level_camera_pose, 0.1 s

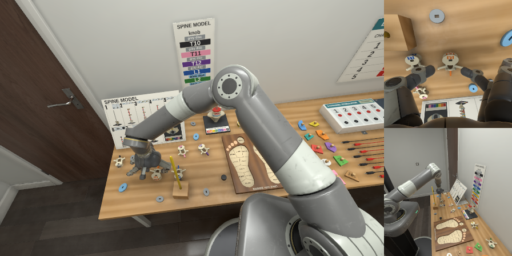R -244 781 380, 0 100 1, -99 0 11, 58, tips 0 -41 166, 30 123 159, 0 40 168, -30 125 157. Base. Camera 858, -6 77 63, 100 8 0
R439695345500600501401500511058t500500500i500500500m500500500r500500500 B500500500

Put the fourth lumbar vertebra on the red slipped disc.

R437698344499600500400499504058i500502497m500500499
